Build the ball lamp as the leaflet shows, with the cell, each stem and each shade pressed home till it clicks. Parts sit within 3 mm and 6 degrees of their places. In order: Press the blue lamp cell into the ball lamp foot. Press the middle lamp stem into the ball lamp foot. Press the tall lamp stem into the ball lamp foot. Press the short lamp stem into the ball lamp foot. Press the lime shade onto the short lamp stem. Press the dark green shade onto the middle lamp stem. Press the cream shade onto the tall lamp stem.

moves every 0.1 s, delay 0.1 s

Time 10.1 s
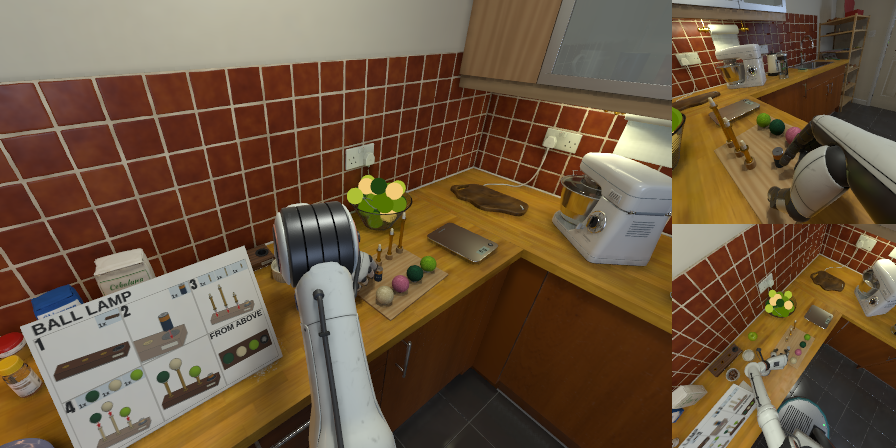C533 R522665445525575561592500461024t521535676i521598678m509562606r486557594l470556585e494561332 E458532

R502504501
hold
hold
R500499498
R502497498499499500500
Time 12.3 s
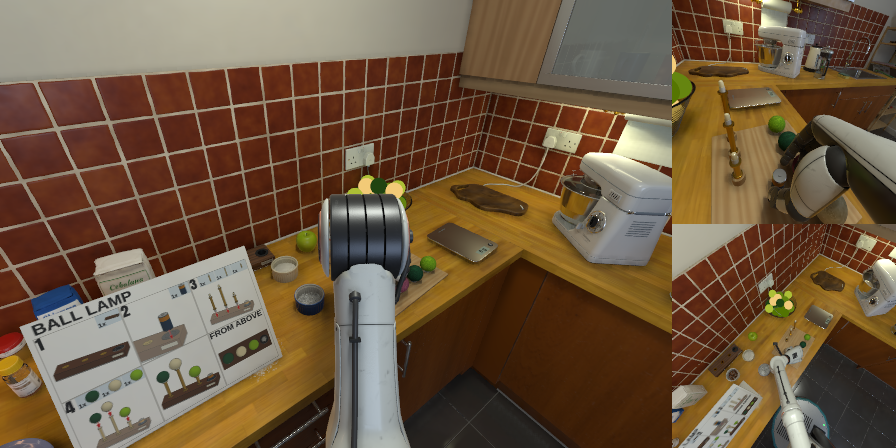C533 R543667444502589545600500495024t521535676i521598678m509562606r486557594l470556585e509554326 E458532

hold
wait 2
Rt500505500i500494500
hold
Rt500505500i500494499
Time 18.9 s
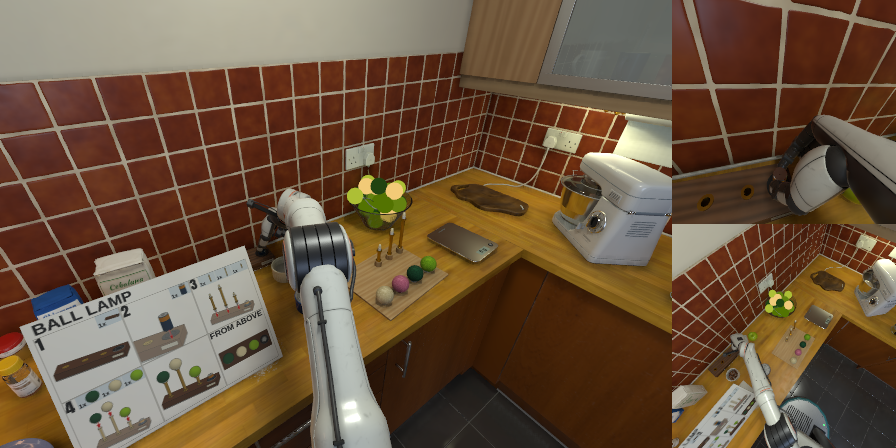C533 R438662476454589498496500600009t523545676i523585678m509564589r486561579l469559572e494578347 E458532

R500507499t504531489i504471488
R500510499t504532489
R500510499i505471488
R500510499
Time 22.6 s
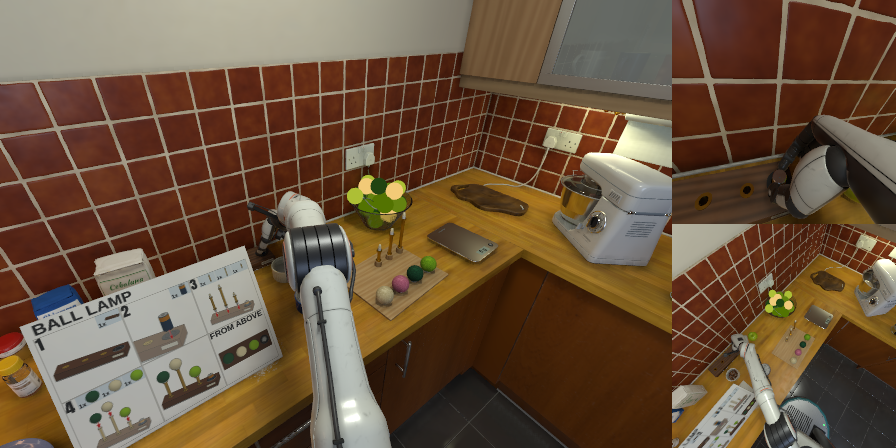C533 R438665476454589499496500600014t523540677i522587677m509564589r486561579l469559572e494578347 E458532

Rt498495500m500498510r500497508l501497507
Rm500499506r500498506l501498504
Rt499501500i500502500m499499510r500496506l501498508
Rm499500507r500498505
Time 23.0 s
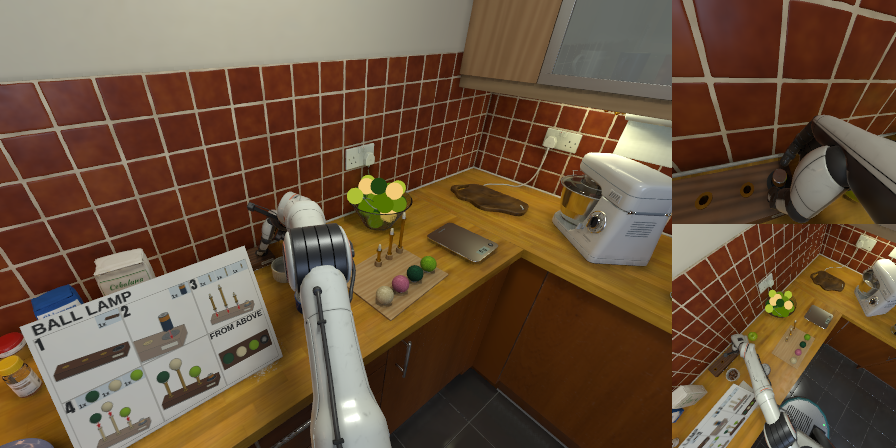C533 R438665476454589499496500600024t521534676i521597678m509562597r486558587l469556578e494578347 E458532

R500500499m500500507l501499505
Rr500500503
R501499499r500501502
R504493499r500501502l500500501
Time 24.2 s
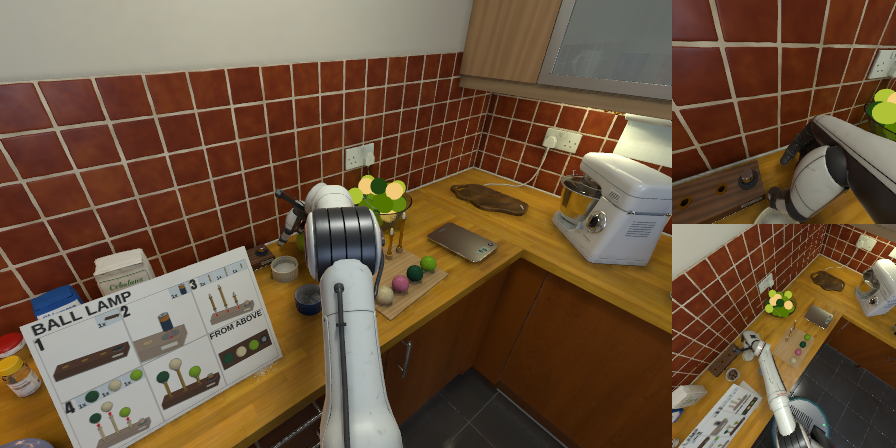C533 R461651471446584505510500599024t521535676i522599678m509562605r486557594l469555585e503566339 E458532

R552493485500511506500
R551493485500510505500
R551493485500510505500
R551494486500511504500
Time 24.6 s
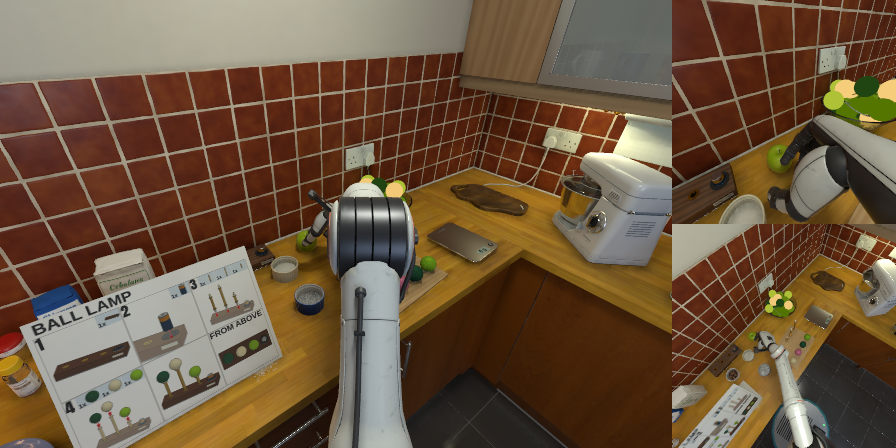C533 R484648466440578516527501596024t521535676i522599678m509562605r486557594l469555585e512557330 E458532

R552494486501511504500
R551495486501510504500
R551496487501511503500
R552498487502511502500
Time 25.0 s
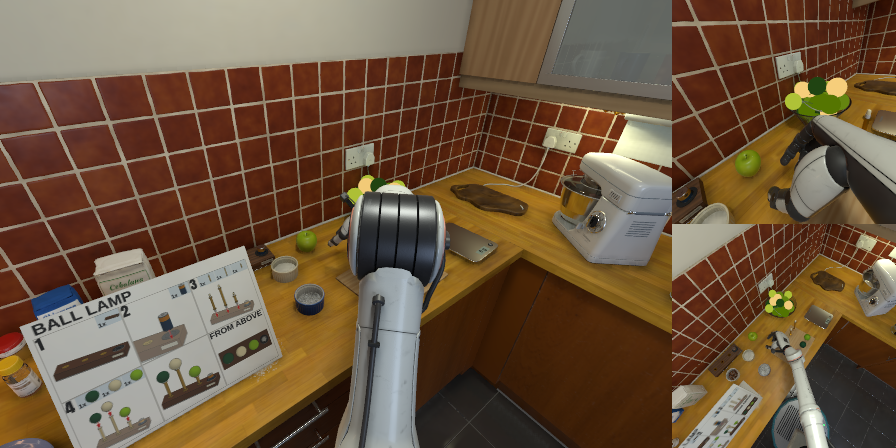C533 R506646460438574528543502590024t521535676i522599678m509562605r486557594l469555585e518552323 E458532

R551499488502511502500
R552500491502512503500
R551501494502512502500
R551503496502512502500
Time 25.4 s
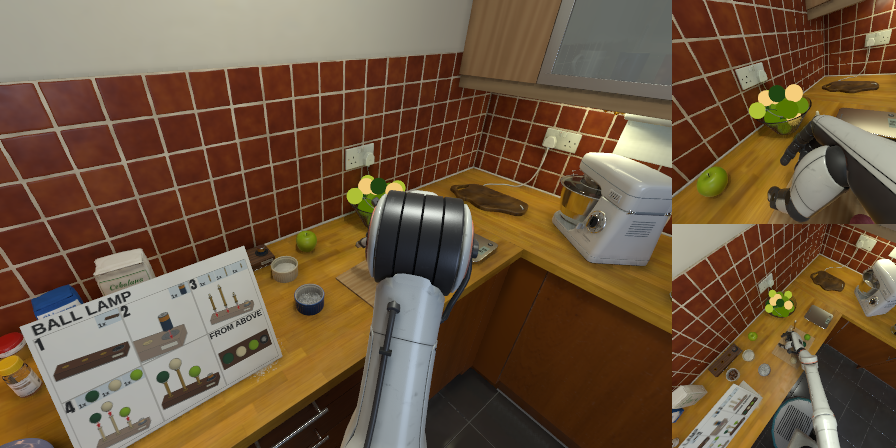C533 R530645457441570541558501581024t521535676i522599678m509562605r486557594l469555585e523550318 E458532

R550504499503511502500
R550508504503512502500
R546511509502512502500
R532519516502510502500
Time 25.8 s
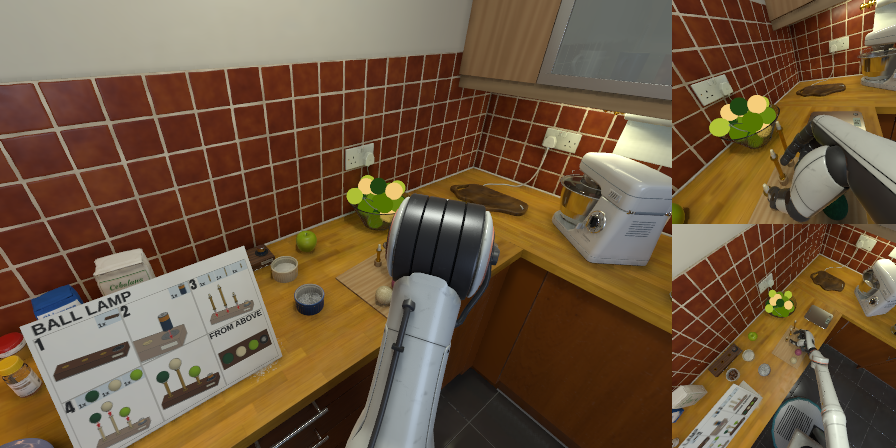C533 R552648458447566553571501570024t521535676i522599678m509562605r486557594l469555585e529552319 E458532

R516522520502508501500
R504515514501505500500
R500503505
hold
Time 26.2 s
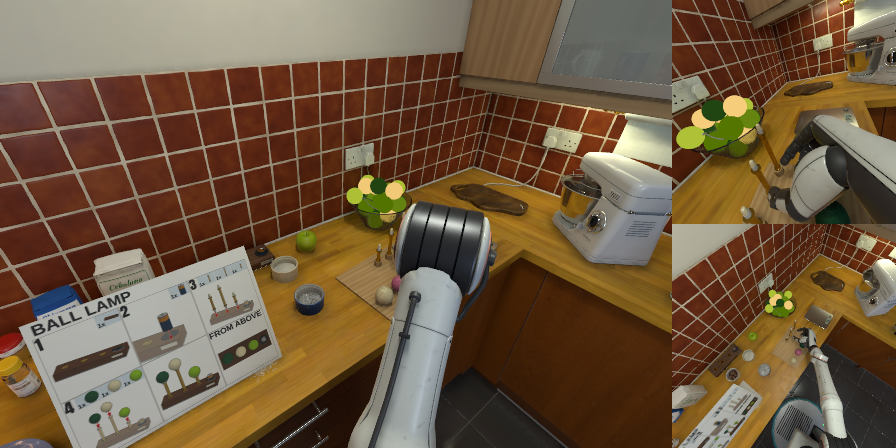C533 R560656464450564559577501564024t521535676i522599678m509562605r486557594l469555585e533558326 E458532

hold
hold
hold
R498499500
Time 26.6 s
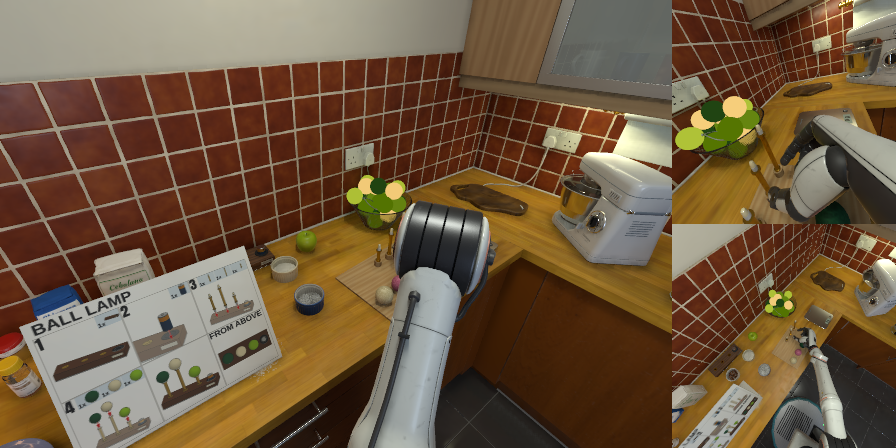C533 R560655465451564559577501563024t521535676i522599678m509562605r486557594l469555585e533558326 E458532

hold
hold
hold
R492508507t500504500i500495500
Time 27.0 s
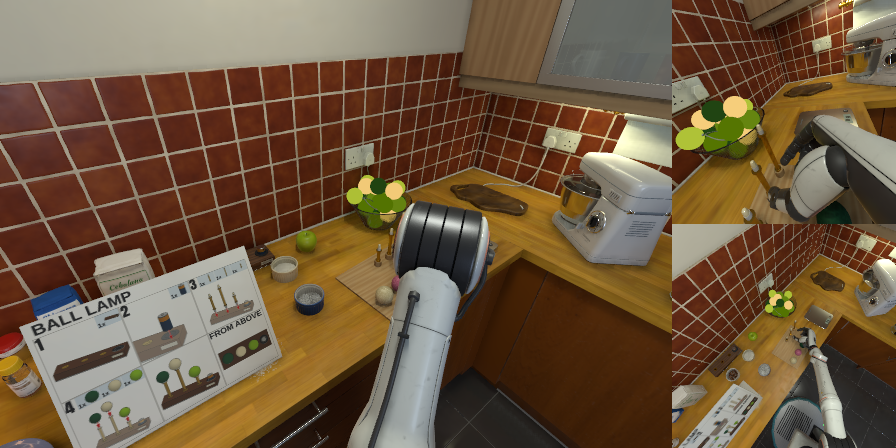C533 R559655465451564559577501563024t521535676i522599678m509562605r486557594l469555585e533558327 E458532

R486517514
R485519515t500504500i500495500
R488514512t500499500i500499500
R491510509t501507499i501492498m499500499r500500498l501501498
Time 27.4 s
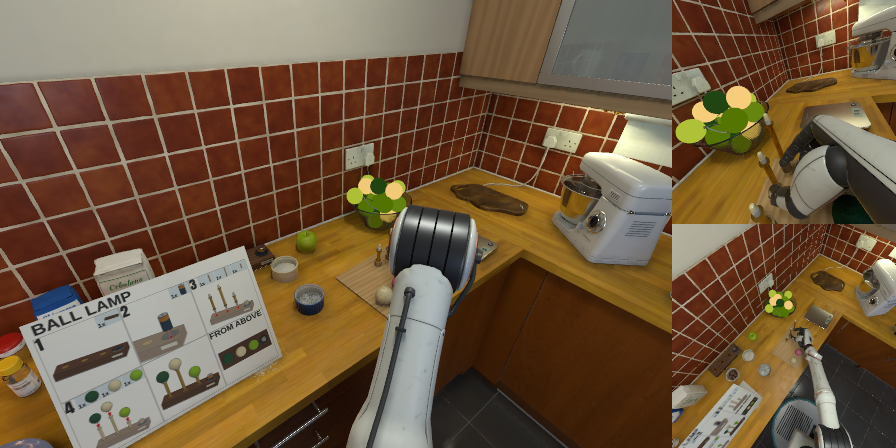C533 R554662470451564559577501564017t522539676i522594678m509562605r486557594l469555585e532562331 E458532

R493508507t500501500i500498500m499500501r499500500l501500500
R496504503t500504499i500495499m499500500r500500499l501500500
Rt500512497i501488497m500500496r500501497l500500497
Rt500501500i500498500m500501500r500500501l500501500
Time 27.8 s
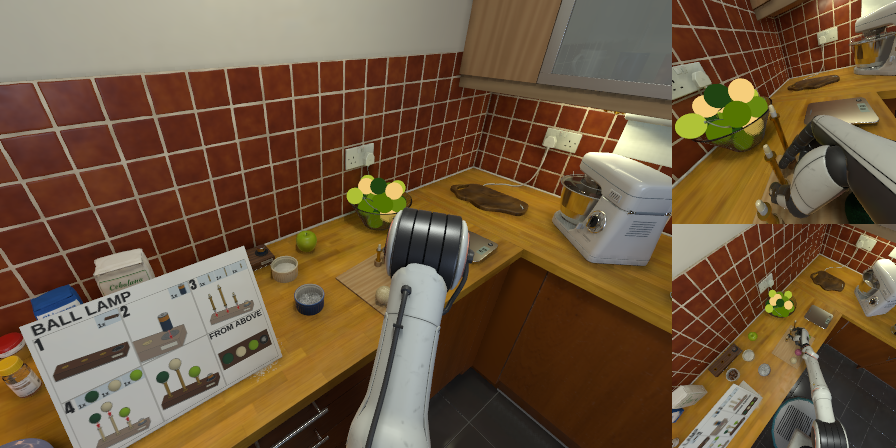C533 R552665473451564559577501564011t522543676i522589677m508561605r486557593l470555584e531565335 E458532

Rt500505499i500496499m500500498r500501498l500500498
Rt499492502i498509502m500500503r500500502l500500502
hold
Ri499507502
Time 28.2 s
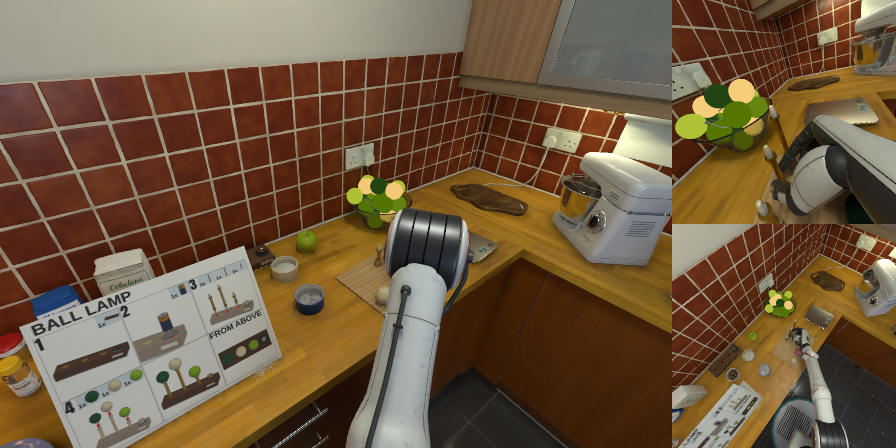C533 R552665473451564559577501563008t521545676i522587677m509562604r486557592l470556583e531565335 E458532

R501499498m499500501l501500501
hold
hold
Ri500500499
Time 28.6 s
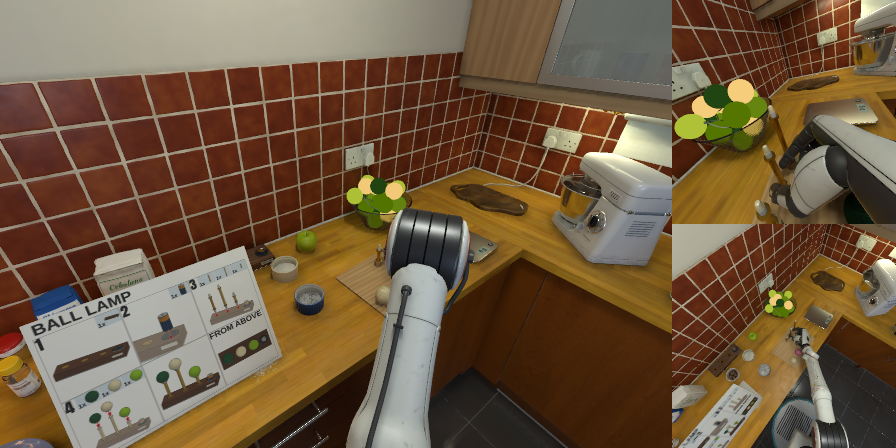C533 R552665473451564559577501563014t521541676i522591678m508562606r486557593l470556585e531565335 E458532

Ri501500499
Rt500505500i501495500m499500500
Ri501498500
Ri500497500
Rt501504500i501496500
Rt500503500
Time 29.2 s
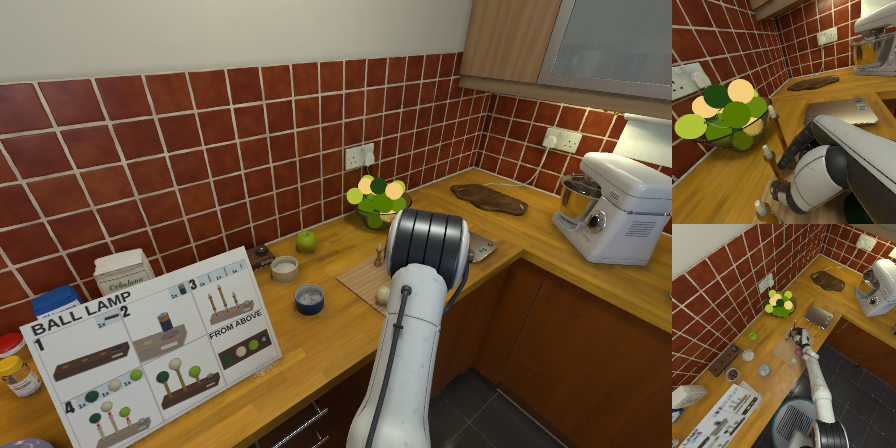C533 R552665473451564559577501563008t521546676i524588678m507562606r486557593l470556585e531565335 E458532

Rt500503500i501496500m499500500
Rt500504500i501496500
Ri500496500
Rt500504500i500496500
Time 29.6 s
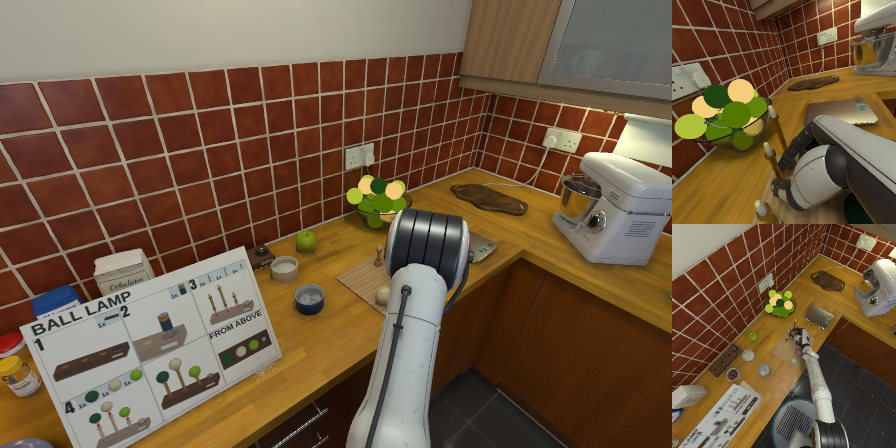C533 R552665473451564559577501563001t521550676i525582678m506562606r486557593l470556585e531565335 E458532

Rt500499500i499500500m501500500
Rt500506498i500494498m501500498r500500499l500500499
Rt501513495i501488495m501499495r500500496l500500496
Rt502519494i502483494l501500496
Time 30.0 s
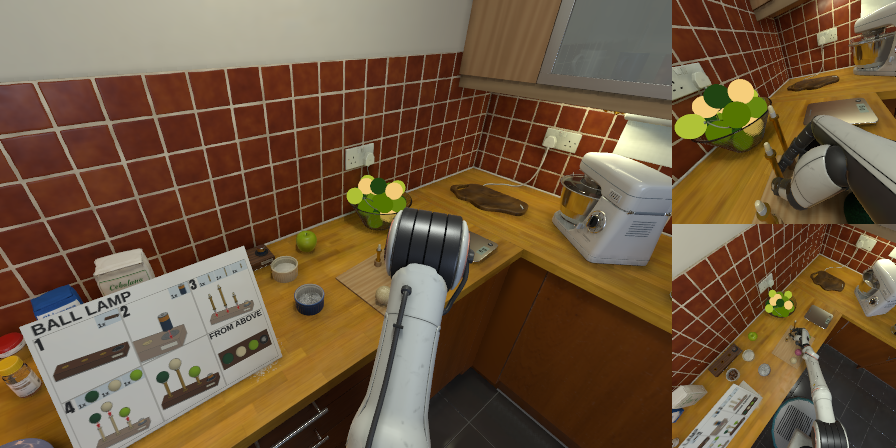C533 R552665473451564559577501563000t521551676i525580678m507562605r486557593l470556584e531565335 E458532

Rm501500495r500500496l501501496
R500494499m501500495r500500496l501501496
R500486499i501484494r500500496
R500478497m501500496r500501496l500501497
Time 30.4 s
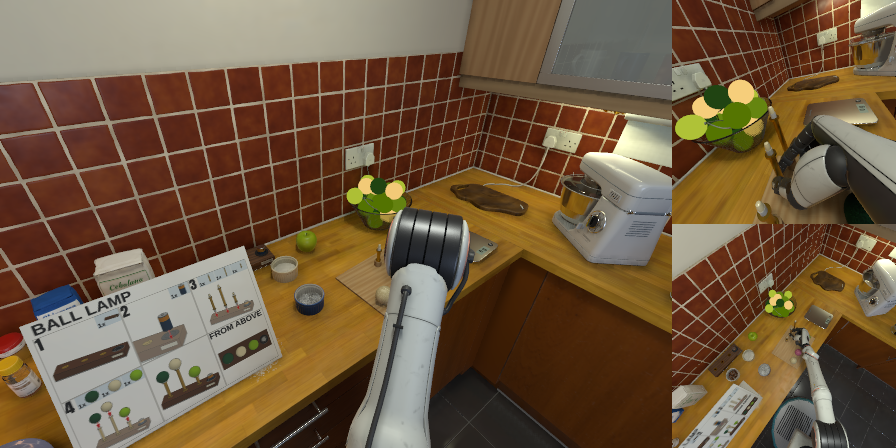C533 R552664473451564559577501563000t521552676i525580678m509561598r486557587l470557578e531565334 E458532

R501472495501499499500m501500496r500501496l500501497
R500466489501496499500
R498460481501493499500m500500496r499501496l500501497
R490458476502490499500
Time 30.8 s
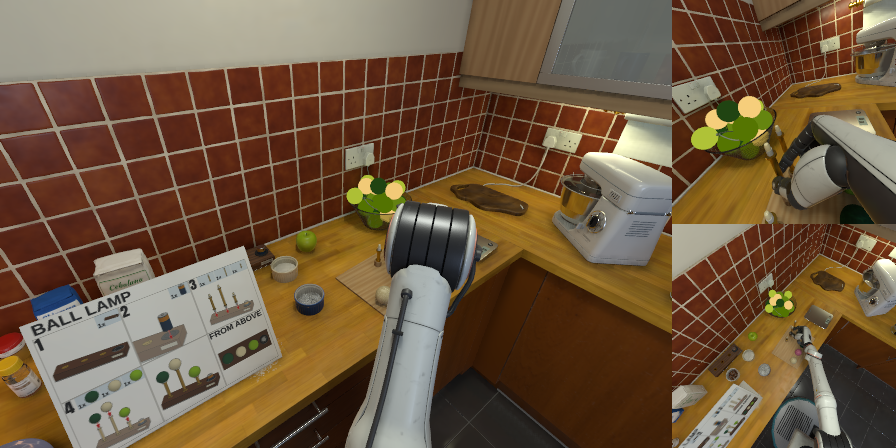C533 R552651470450564558575499566000t521552676i524580678m510561594r486558583l470558575e530559329 E458532

R478462476501487499500m500501497r499502498l500501498
R465473481500485500500
R455484488500485501500m500502498r500502499
R450494494499485501500
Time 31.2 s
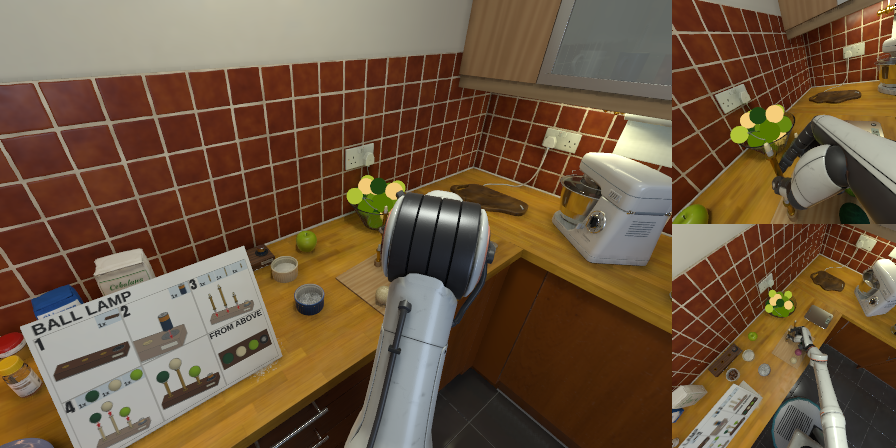C532 R541637461441564550562497578000t521552676i524580678m510563590r486560580l469559573e527551318 E458532

R447499497499485500500
R447502498499487501500
R447504499499488501500
R447505500499487501500
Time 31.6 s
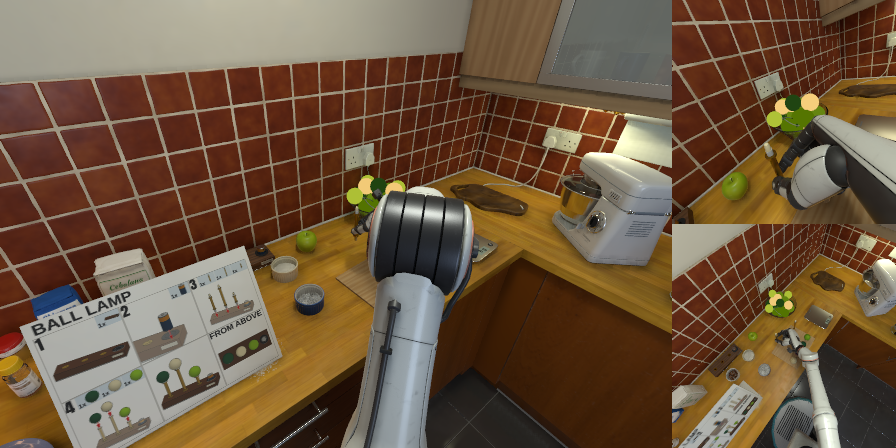C533 R517637460432564536546498589000t521552676i524580678m509564589r486560580l469559573e523550319 E458532

R448506501499488501500
R448507501499488501500
R447507500500488500500
R447507500500489500500
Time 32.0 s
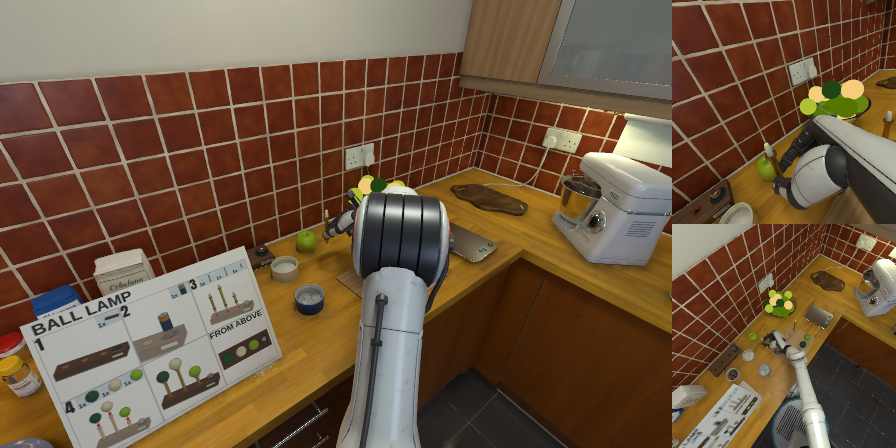C533 R494640460427564522529500596000t521552676i524580678m509564589r486560580l469559573e519553323 E458532

R448507500500489500500
R449507500500489501500
R448507500500489501500
R448507501500489501500
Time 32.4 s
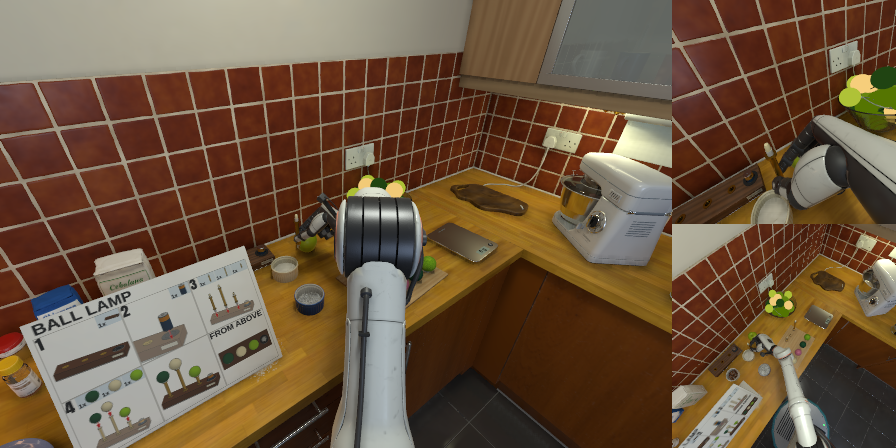C533 R471644460424565509512501599000t521552676i524580678m509564589r486560580l469559573e514557329 E458532

R448507501500489500500
R449507500500489500500
R448507500500489501500
R448507500501489501500
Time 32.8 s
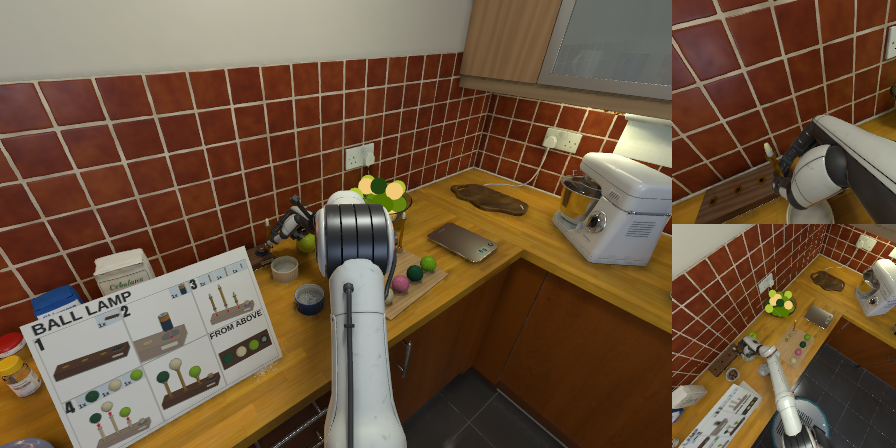C533 R448647460424565494494501600000t521552676i524580678m509564589r486560580l469559573e507563337 E458532

R448507500501489501500
R447507499501490501500
R449508497501491501500
R453508494501492501500
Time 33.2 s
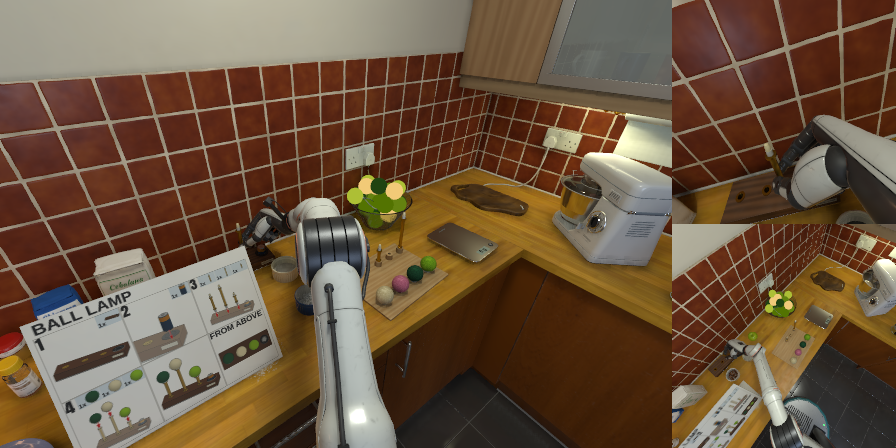C533 R425651460426565482477501597000t521552676i524580678m509564589r486560580l469559573e499573344 E458532

R457510490500494501500
R470507491500497501500
R486502495
R499498499
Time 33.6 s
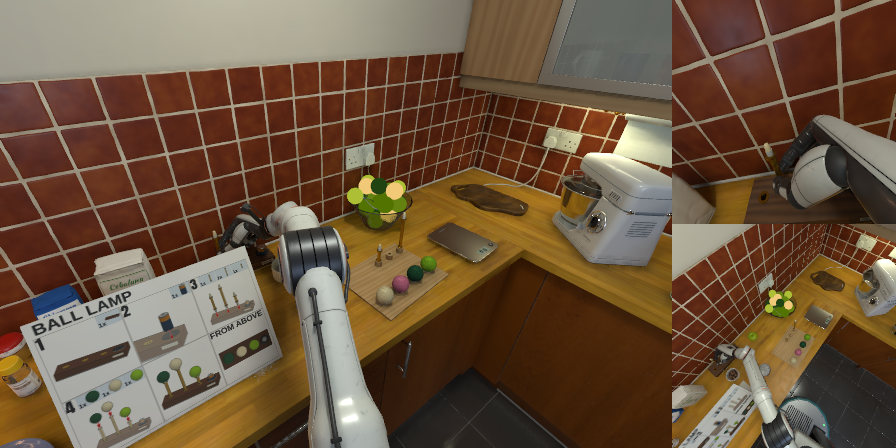C533 R409655456428564475468501595000t521552676i524580678m509564589r486560580l469559573e492580348 E458532

Rt502516495r499501499
hold
hold
R492499492501500500500
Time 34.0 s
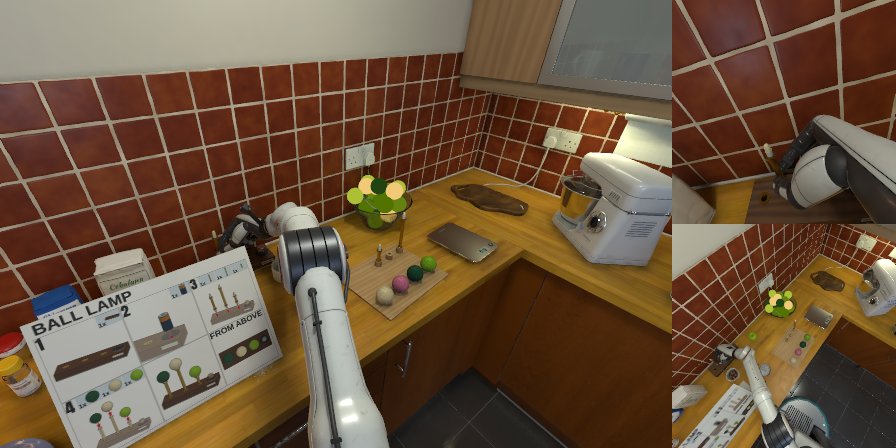C533 R409655456427564476469501595000t520552676i524579678m509564589r485561579l469559572e492580348 E458532

R484499486502500501500
R482499484502500501500
R486501487
R488501490501500501500
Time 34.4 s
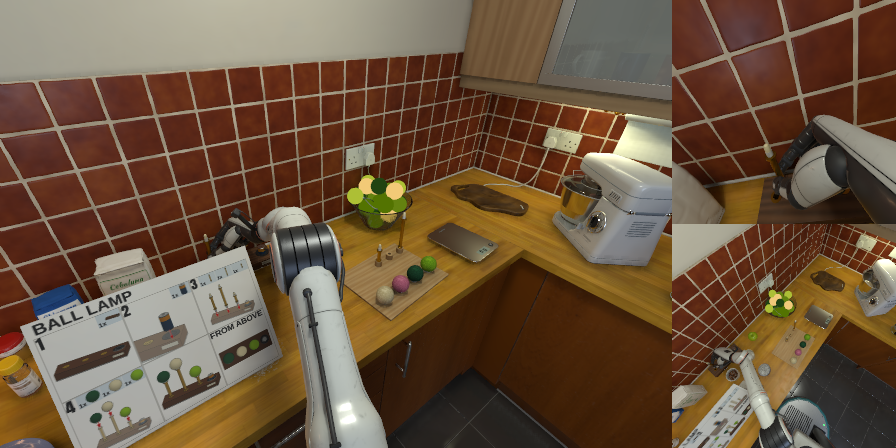C533 R403656452426564477469499595000t520552676i524579678m509564589r485561579l469559572e490577345 E458532

R490502491
R493504493
R495504495501499500500
R498506497
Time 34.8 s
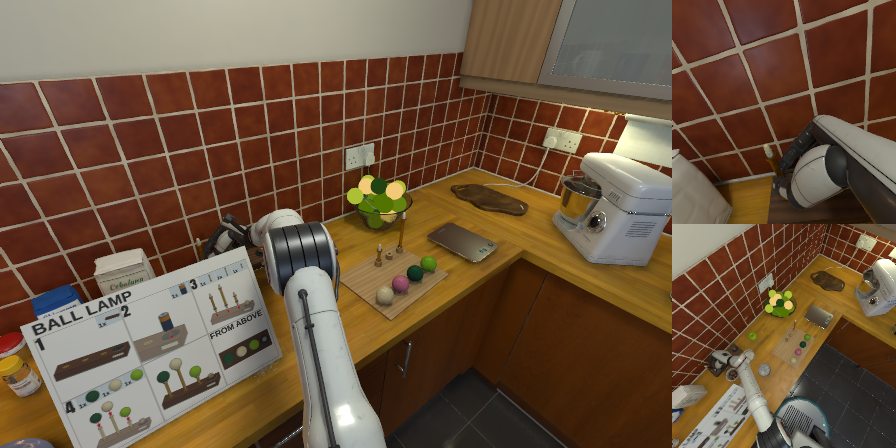C533 R398657449426564478469497595000t520552676i524579678m509564589r485561579l469559572e488576344 E458532

R500506498
R501505499
R501504499
hold
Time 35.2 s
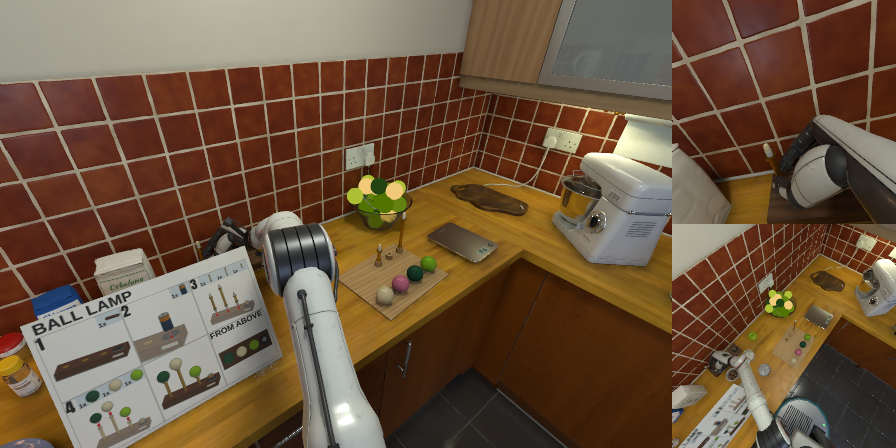C533 R398659449426564478468497595000t521552676i524579678m509564589r485561579l469559572e487577345 E458532

hold
R500502498
R500500498
R500497498
R500496499
R500496499
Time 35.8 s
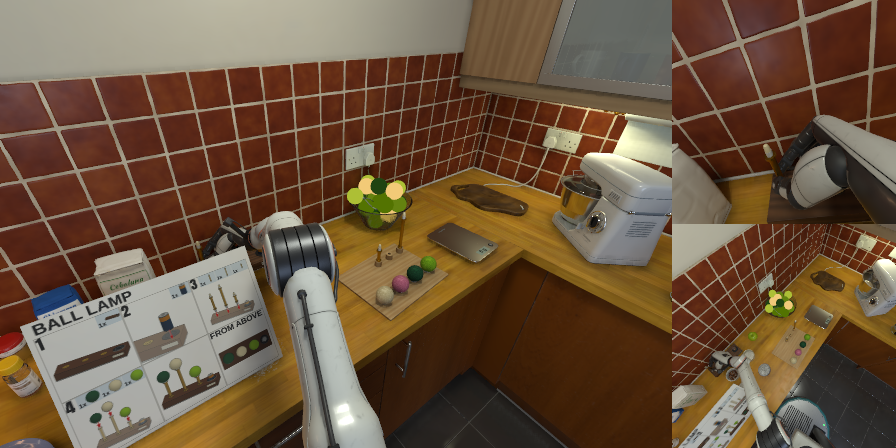C533 R398659448426564478468497595000t520552676i524579678m509564589r485561579l469559572e487577344 E458532

R501497499
hold
hold
R500500499499501501500
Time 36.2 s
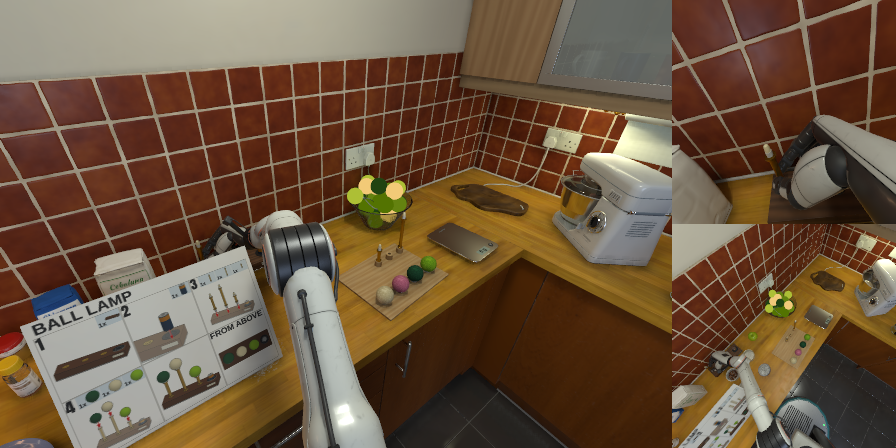C533 R398658448426564478468497595000t520552676i524579678m509564589r485561579l469559572e487576344 E458532

R500502499498501501500
R500504499
R500504500
R501504499
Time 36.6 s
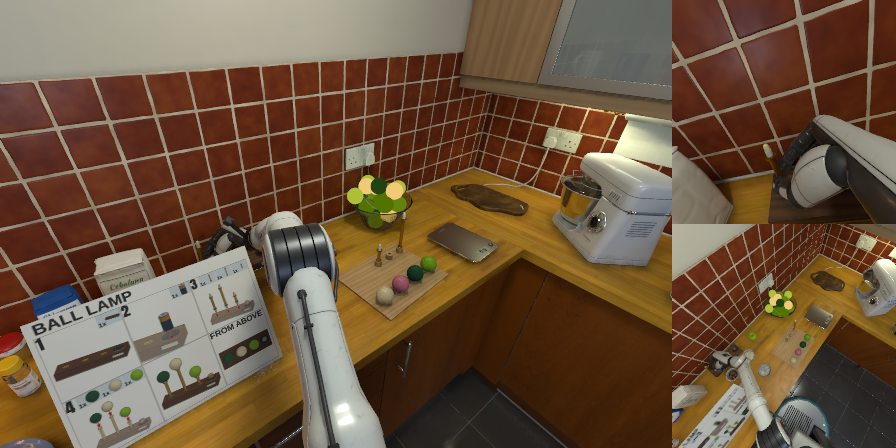C533 R398659449425562477469498595000t521552676i524579678m509564589r485561579l469559572e487577345 E458532

hold
Rt501517494
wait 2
R500501499
R500499499
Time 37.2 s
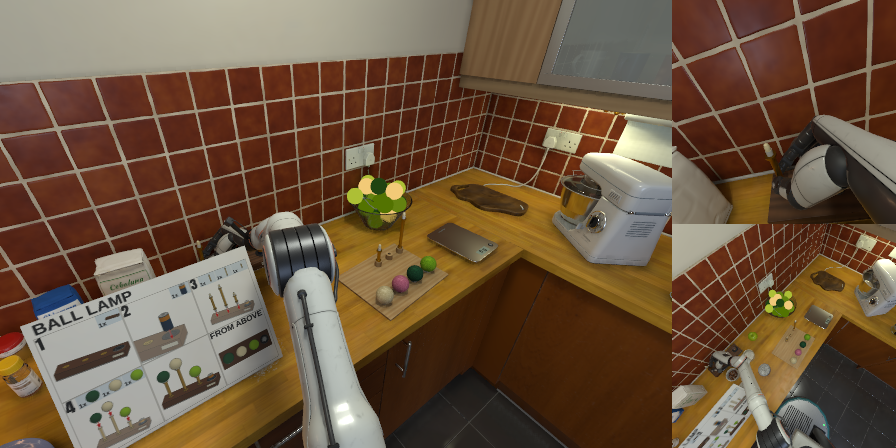C533 R398659449425562477469498595000t521552676i524579678m509564589r485561579l469559572e487577345 E458532

R500497498
R500496498
R500496499
hold
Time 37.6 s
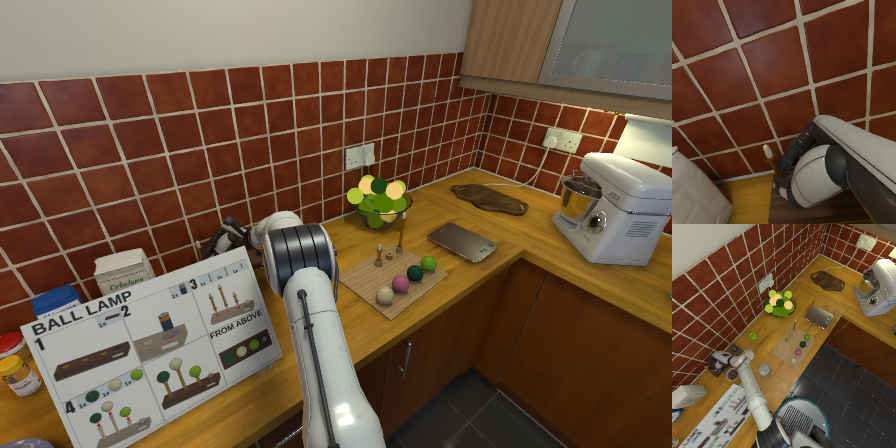C533 R398659448426563477469498595000t520552676i524579678m509564589r485561579l469559572e487577344 E458532

R501498499
hold
hold
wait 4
R500501498498499499500
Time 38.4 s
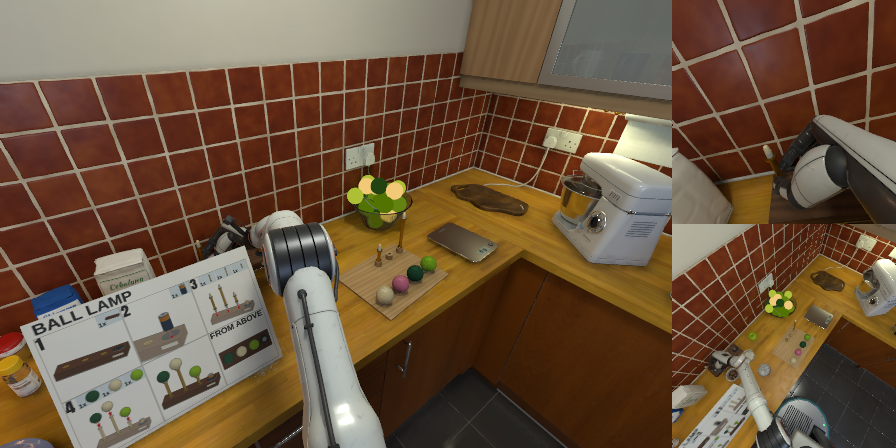C533 R398658448426563477469498595000t520552676i524579678m509564589r485561579l469559572e487577344 E458532

R499502498497499499500
R499503499
R500503499
R500503499
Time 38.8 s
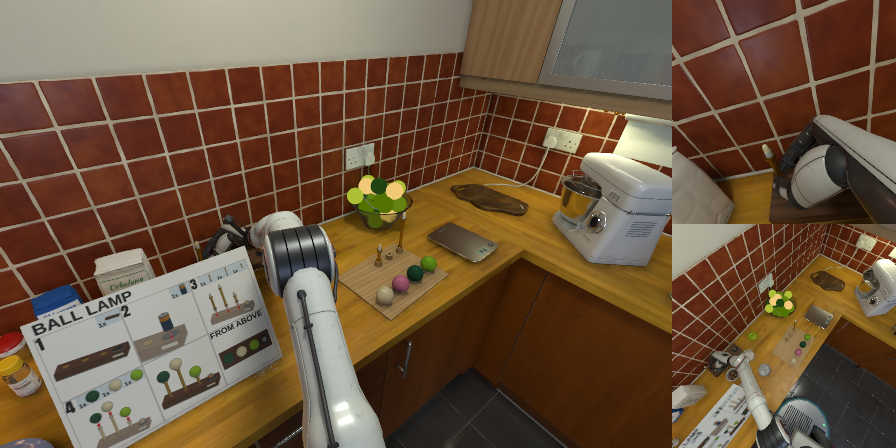C533 R398660448426563475468501595000t520552676i524579678m509564589r485561579l469559572e487578345 E458532

hold
hold
R500499499500500500500
hold
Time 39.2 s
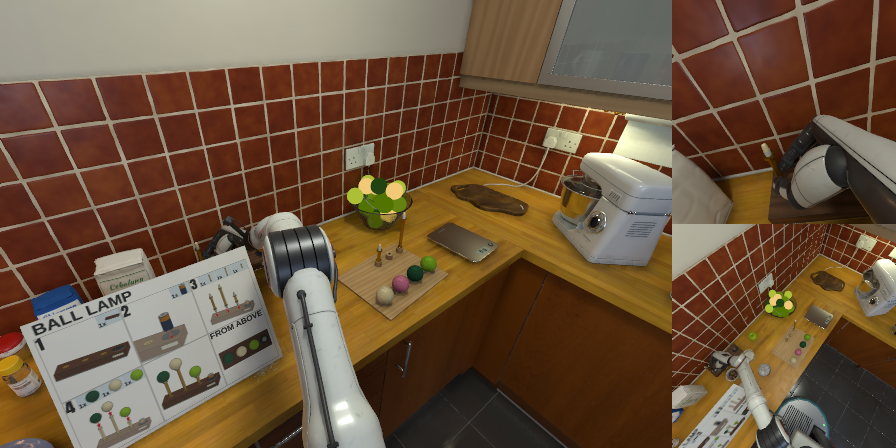C533 R398660448426563475468501595000t520552676i524579678m509564589r485561579l469559572e487578345 E458532

Rt503520493i503481492
R500503499t504526490i504475489
R501507499t504527490i504474489
R500509499t503528489
R500509499
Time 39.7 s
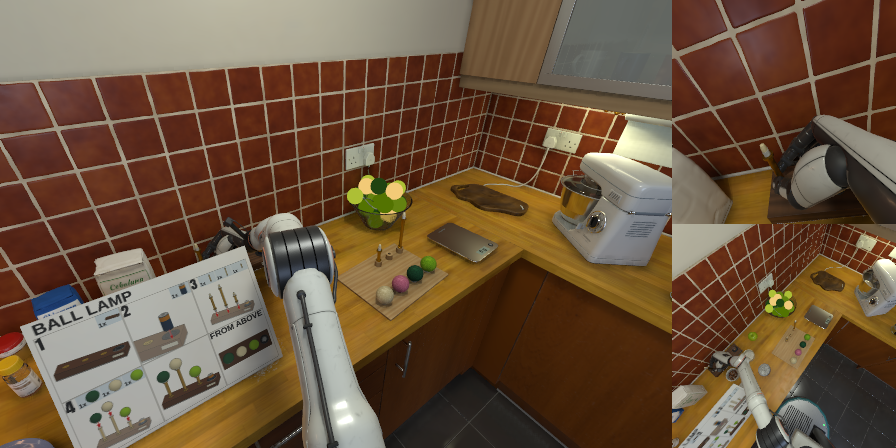C533 R398662448427563474468502595000t521552676i527579678m509564589r485561579l469559572e487579346 E458532

R500509499
R499511499
R498514499
R498517499
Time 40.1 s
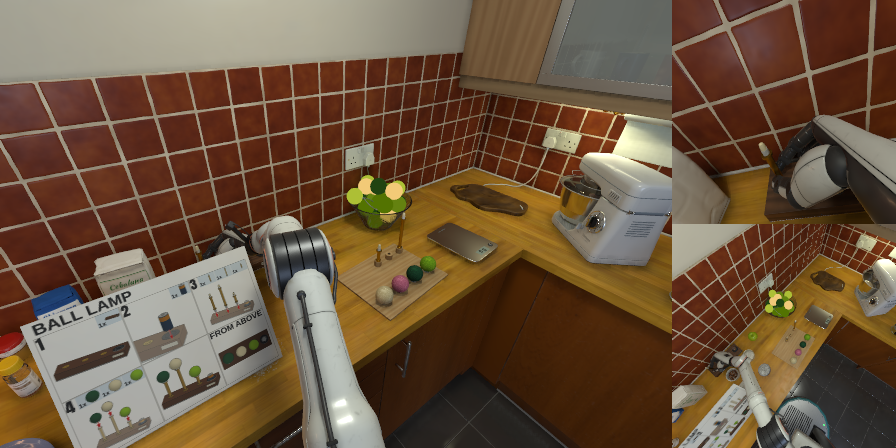C532 R398664449426562475468501595000t523553676i529578678m509564589r485561579l469559572e486581347 E458532

Rt501528489i498475488
R497515498
R499511499
hold
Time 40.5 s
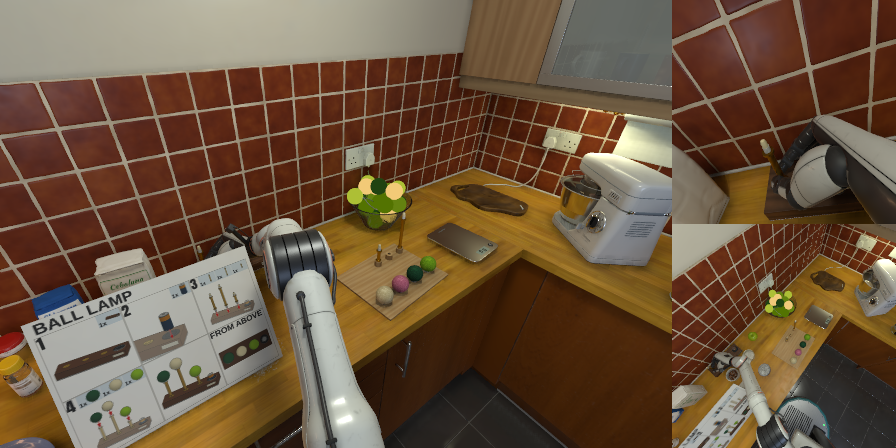C532 R397666449426562475468501595000t524552676i523577676m509564589r485561579l469559572e486582348 E458532

hold
R501505499
R501502499
R502498499
R502495499
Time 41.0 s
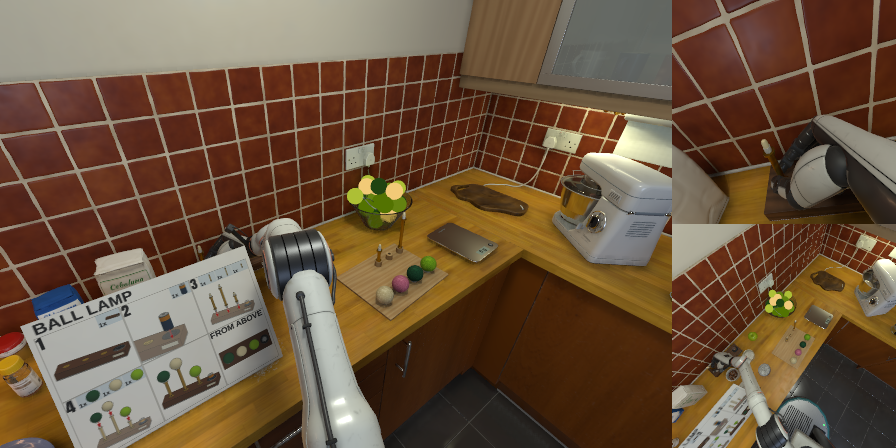C533 R397666448426562475468501595000t524552676i524576676m509564589r485561579l469559572e486581347 E458532

hold
hold
Rt502522493i503481493
R502497500t501507498i501494498
R502498500t500499500i500500499l500500501
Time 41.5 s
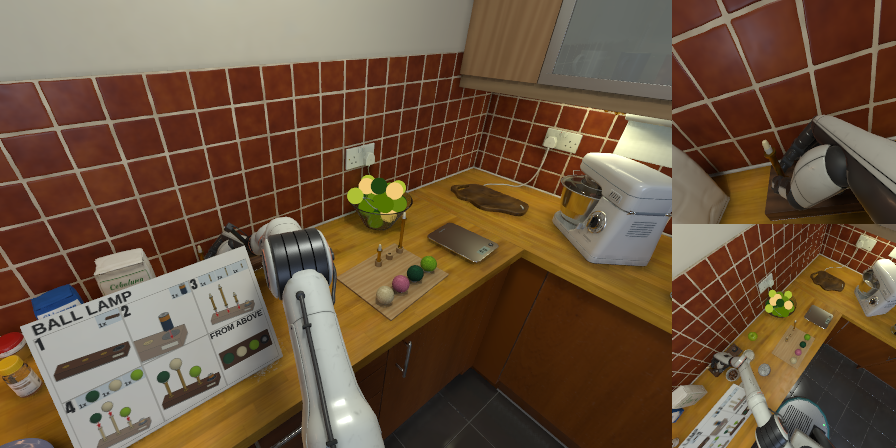C533 R397666448426563474468502595000t522552676i523578677m509564589r485561579l469559572e486581347 E458532

Rt500499500i500501500l500500501
R502499500t500499500i500501500l501500500
Rt500499500i500502500l501500500
R501493499t500495500i499506500m500499502r500499502l501499501
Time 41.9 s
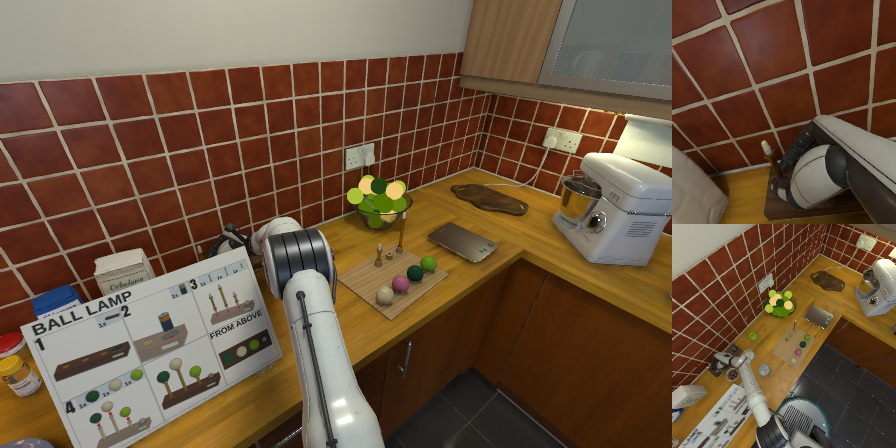C533 R398666448426563475468501595002t523549677i523580677m509564589r485561579l469559573e486581347 E458532

R502485498t499488499i498515500m500500503l500499502
R506477500t499486500i498516501m500498510r500497508l501497507
R513474502500501500500t499491500m499499506r500498505l501499505
R527476506500503499500m499499510r501496506l501499503
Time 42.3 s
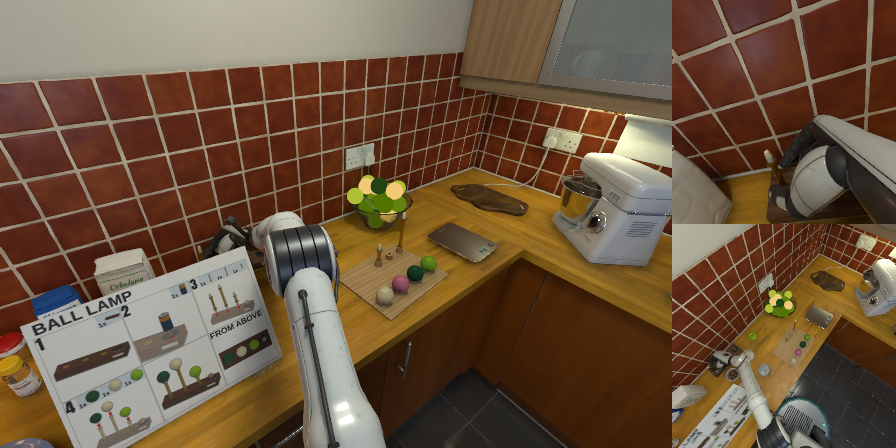C533 R400659449426563475469501595021t522536676i522595678m510562596r485558585l469556578e487578345 E458532

R539479509500504499500m499500507r501498505l501500502
R547485510500505499500m500500507l501500502
R548490510500505499500r500500503l500500502
R550493509501505499500r500501502l500500502
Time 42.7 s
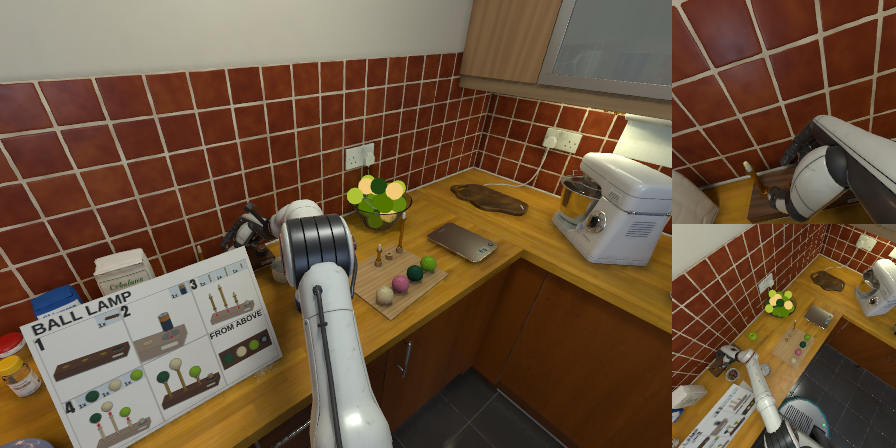C533 R417651453425564481476502597024t521535676i522598678m509561604r486556591l470556581e494571342 E458532

R551493508501505499500r499501502l500500502
R551494506500506499500l501500502
R551494505500506499500r500501501l501500502
R550494503500505500500
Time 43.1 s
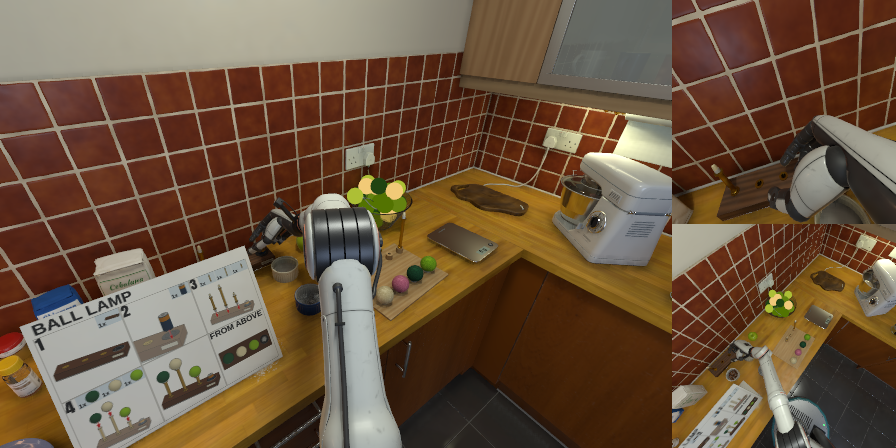C533 R439649457425565488485501599024t521535676i522598678m509561605r486557593l470556583e503566340 E458532

R550494502500505500500l500499501
R550495501500506499500l500499501
R551494500500506499500
R550494499500506499500
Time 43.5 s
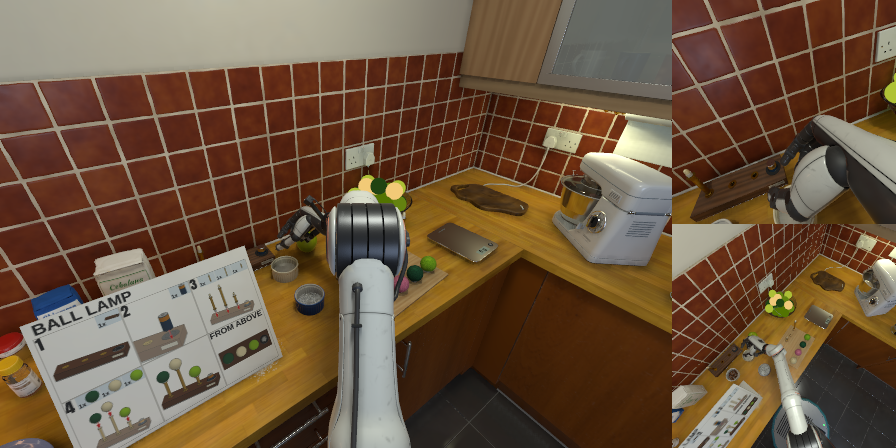C533 R462646458424565496495500600024t521535676i522598678m509561605r486557594l470555585e511563336 E458532

R550495498500506499500
R551495497499506499500
R551495497499506499500
R551496498500506499500
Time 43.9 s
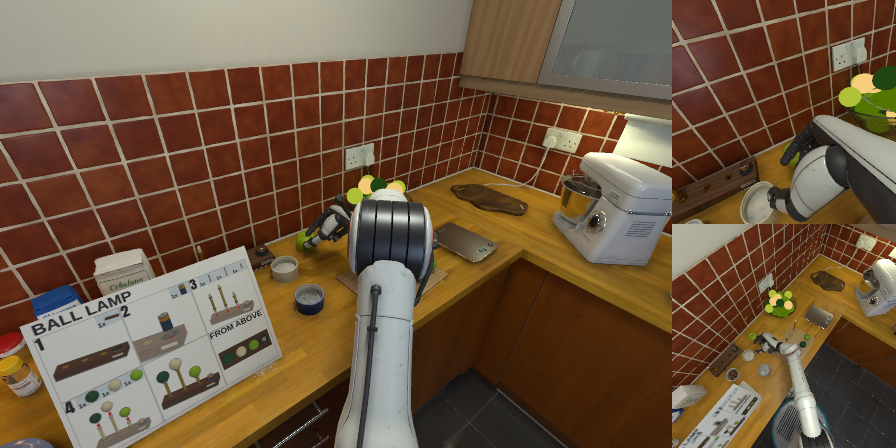C533 R484645458424565503505501600024t521535676i522598678m509561605r486557594l470555585e518560332 E458532

R551497498500506499500
R550497497500506499500
R551498497500506499500
R551499498499506500500
